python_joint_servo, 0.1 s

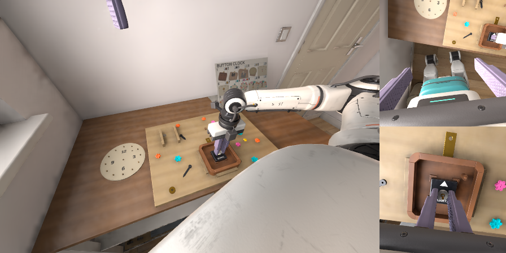R joints 63 85 -76 129 -100 81 63, 318 -353 70, 0 0 -100, -31 -95 0, 20. L joints 150 -3 -103 54 -31 113 -117, 340 -30 531, 0 0 -100, 0 -100 0, 128. Torso joints 328. Base. Camera 136 -49 540, 57 -43 -70, -60 -80 0
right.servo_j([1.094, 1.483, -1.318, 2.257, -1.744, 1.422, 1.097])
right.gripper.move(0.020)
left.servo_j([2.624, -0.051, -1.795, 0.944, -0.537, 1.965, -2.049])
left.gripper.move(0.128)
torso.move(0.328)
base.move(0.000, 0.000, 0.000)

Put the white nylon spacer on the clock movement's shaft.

right.servo_j([1.090, 1.482, -1.321, 2.255, -1.749, 1.417, 1.097])
right.gripper.move(0.012)
